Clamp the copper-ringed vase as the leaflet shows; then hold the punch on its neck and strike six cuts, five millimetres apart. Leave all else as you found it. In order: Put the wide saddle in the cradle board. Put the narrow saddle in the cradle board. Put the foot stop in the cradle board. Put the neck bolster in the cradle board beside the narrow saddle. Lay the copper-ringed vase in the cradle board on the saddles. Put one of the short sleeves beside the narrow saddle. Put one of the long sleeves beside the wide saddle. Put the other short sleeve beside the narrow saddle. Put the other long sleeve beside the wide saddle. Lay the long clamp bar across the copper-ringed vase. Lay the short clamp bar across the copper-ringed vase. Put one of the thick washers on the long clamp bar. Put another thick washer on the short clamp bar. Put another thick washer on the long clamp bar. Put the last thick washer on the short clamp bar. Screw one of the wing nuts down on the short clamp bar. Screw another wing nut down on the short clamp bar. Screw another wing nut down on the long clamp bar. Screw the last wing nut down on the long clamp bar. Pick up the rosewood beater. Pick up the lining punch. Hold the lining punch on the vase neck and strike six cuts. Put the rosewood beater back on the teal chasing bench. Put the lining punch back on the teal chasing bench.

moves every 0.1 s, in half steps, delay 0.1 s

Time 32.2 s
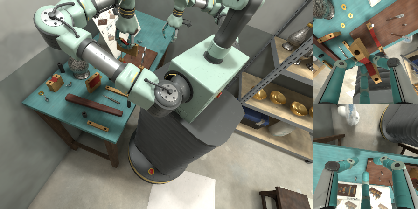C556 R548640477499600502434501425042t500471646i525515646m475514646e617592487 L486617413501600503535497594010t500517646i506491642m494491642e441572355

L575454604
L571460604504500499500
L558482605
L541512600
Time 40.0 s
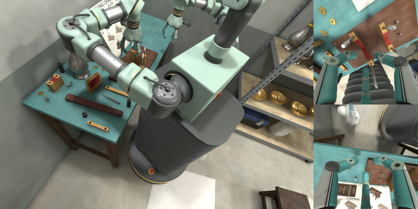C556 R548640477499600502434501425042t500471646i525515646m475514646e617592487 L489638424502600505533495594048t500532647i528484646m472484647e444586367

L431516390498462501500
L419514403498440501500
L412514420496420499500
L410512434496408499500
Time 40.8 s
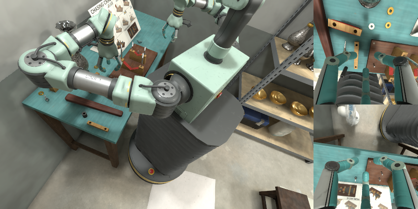C556 R548640477499600502434500425042t500471646i525515646m475514646e617592487 L463643396500600503461497592049t500532647i528484646m472484647e431592332

L419510455496412499500
L432508461498428499500
L448506469498444499500
L470502481500466500500
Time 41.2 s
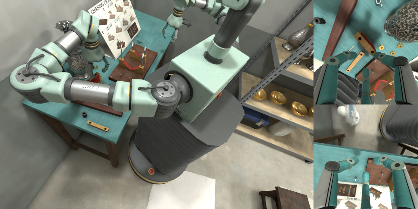C556 R548640476499600502434501425042t500471646i525515646m475514646e617592487 L449646388500600500421500561049t500532647i528484646m472484647e430595321

hold
hold
hold
hold
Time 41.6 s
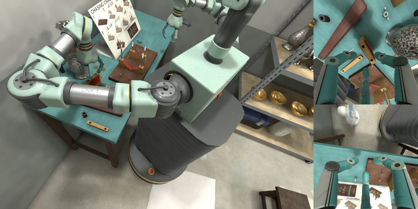C556 R548640477499600502434501425042t500471646i525515646m475514646e617592487 L445646386500600500412500548049t500532647i528484646m472484647e430596318

hold
hold
L502498501
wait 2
L502498499
hold
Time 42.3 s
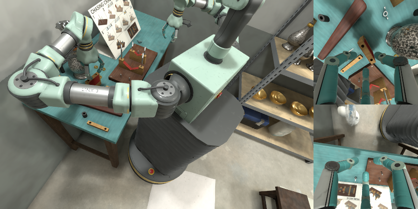C556 R548640477499600502434501425042t500471646i525515646m475514646e617592487 L445646387500600500412500548049t500532647i528484646m472484647e430596318

hold
L503516497
L503536497
L504552495
L501554496500502500500
L501546496
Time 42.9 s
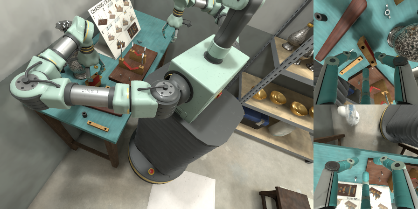C556 R548640477499600502434501425042t500471646i525515646m475514646e617592487 L445651386500600500412500548049t500532647i528484646m472484647e431599318

L501536498
hold
hold
hold
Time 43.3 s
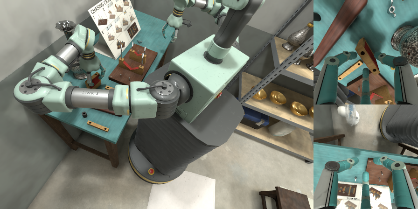C556 R548640477499600502434501425042t500471646i525515646m475514646e617592487 L445658386500600500413500549049t500532647i528484646m472484647e431603317

Lt500495500i497502500m504502500
Lt500487500i490506500m511506500
Lt500487500m511506500
Lt500489500i490506500m511506500
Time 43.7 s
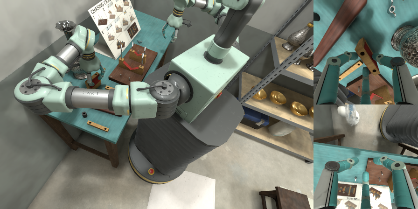C556 R548640477499600502434501425042t500471646i525515646m475514646e617592487 L445658386500600500413500549035t500524647i523487647m478487647e431603317

Lt500498499i498501500m502502499
Lt500489494i490507494m510508493
Lt500481489i481513487m519514486
Lt500475486i476516483m524517482
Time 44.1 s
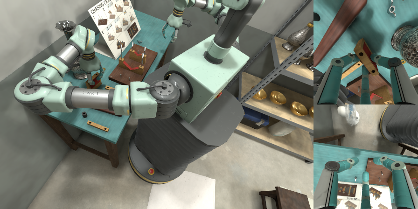C556 R548640477499600502434501425042t500471646i525515646m475514646e617592487 L445658386500600500413500549024t500521647i516489645m485489645e431603317

L501498498i483516487m518517486
Lt500475487i486515489m515516488
Lt500476487m515516488
Li486515489
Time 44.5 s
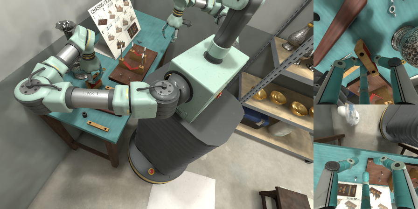C556 R548640477499600502434501425042t500471646i525515646m475514646e617592487 L445658386500600500413500549014t500520646i507489641m494489641e431603317

hold
hold
L502476499
L506454500500502500500
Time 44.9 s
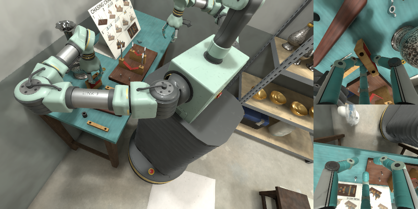C556 R548640477499600502434501425042t500471646i525515646m475514646e617592487 L445658386500600500413500549014t500520646i507489641m495489642e431603317

L523434508501520502500
L543434518501544502500
L567448529501570502500
L583464537501586502500
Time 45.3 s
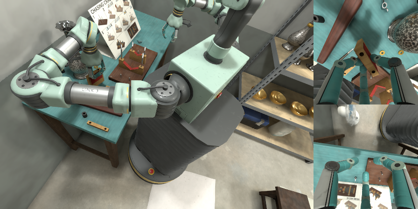C556 R548640476499600502434501425042t500471646i525515646m475514646e617592487 L449649388499600501421499561014t500520646i507489641m495489642e430598319

L592476542504596501500e506484576
L596480545504598501500
L594480542506600500500
L594480542506598500500
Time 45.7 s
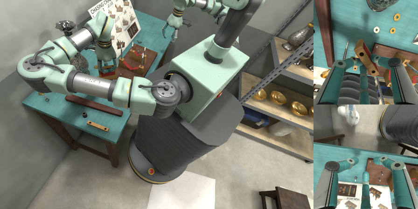C556 R548640477499600502434501425042t500471646i525515646m475514646e617591487 L464645395499600503464497593014t500520646i507489641m495489642e431594331

L591480539504594499500
L583484537504588499500
L565498528502568499500
L543510518502544499500
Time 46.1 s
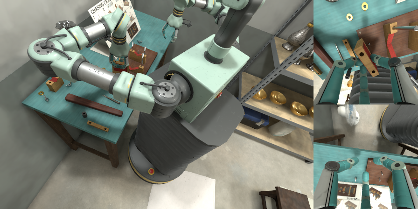C556 R548640477499600502434501425042t500471646i525515646m475514646e617591487 L479642403501600505518495598014t500520646i507489641m495489642e434590344

L521512506502522499500
L508508500
hold
hold
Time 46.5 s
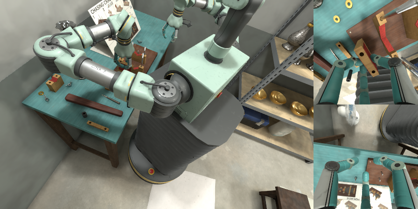C556 R548640477499600502434501425042t500471646i525515646m475514646e617591487 L483644404503600506532494594014t500520646i507489641m495489642e435591349

hold
L499504498
L499512498499500502500
L499516496
L499516496
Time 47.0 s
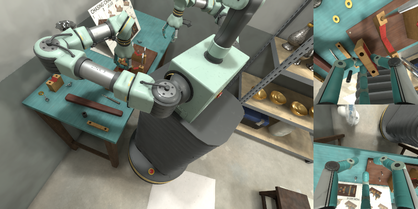C556 R548640477499600502434500425042t500471646i525515646m475514646e617591487 L483646404502600506532494594014t500520646i507489641m495489642e435591349

L501518496
L501520498m513517487
L501524498
L501524498
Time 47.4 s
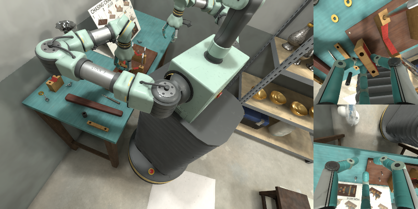C556 R548640477499600502434501425042t500471646i525515646m475514646e617592487 L483649404502600506532494594014t500520646i507489641m495489642e435593349

L499518498
hold
hold
hold
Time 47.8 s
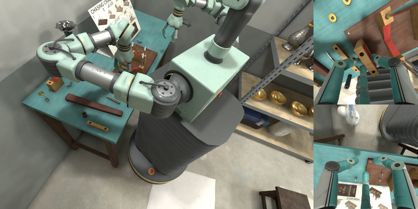C556 R548640477499600502434501425042t500471646i525515646m475514646e617592487 L483653404502600506532494594014t500520646i507490641m495489642e435596349

hold
hold
hold
L499498496
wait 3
Lt500482492i489510492m511513491
Lt500494498i496504498m504505498
Lt500501500i501500500m499500500
Lt500502500i502499500m498499500
Lt500503499i503498500m497498500
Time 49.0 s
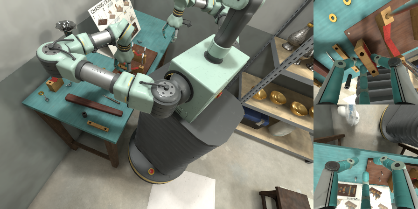C556 R548640477499600502434500425042t500471646i525515646m475514646e617591487 L483652404502600506532494594016t500522647i507489642m494489642e435596348

Lt500503499i504498500m496498500
Lt500507500i512496503m486496503
Lt500505500i513497503m486497503
Li512498503m488498503
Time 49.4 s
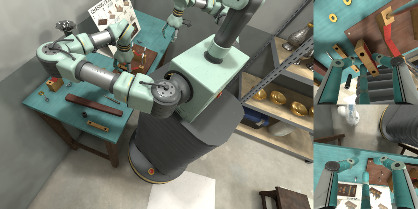C556 R548640477499600502434501425042t500471646i525515646m475514646e617592487 L483653404502600506532494594026t500527646i512487642m489487643e435596348

Li507500502m493500502
Li504500502m496500502
Lm497500501
hold
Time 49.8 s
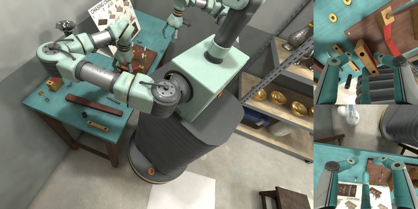C556 R548640477499600502434501425042t500471646i525515646m475514646e617591487 L483653404502600506532494594042t500530646i525485646m476485646e435596349

Li501500500
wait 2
R510476501 L499478496
R522454504 L494460492500496500500t500504500i504498500m496498500
R537426510498500499500 L468456475500482500500t500508500i507496500m492496500
R545414510497500497500 L439468456498466499500i507496500m493496500
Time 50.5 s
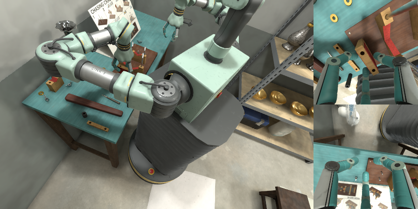C556 R549637477499600502434501425042t500471646i525515646m475514646e618590487 L482650404502600506532494595045t500531646i526485646m474485647e435594348

R545416510 L412482436498452499500
R533430507 L399490429498446499500
R522456504 L394494425498444499500
L394496425498444501500
